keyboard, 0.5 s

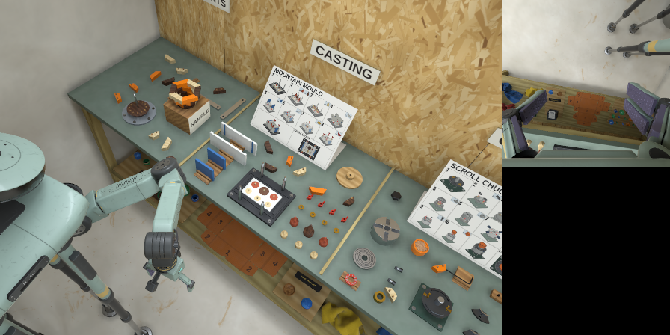R -186 1130 397, 0 100 0, -90 0 44, 120. Base. Camera 1318, 4 81 59, 100 -5 0

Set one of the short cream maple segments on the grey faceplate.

B 27 -37 -1.1
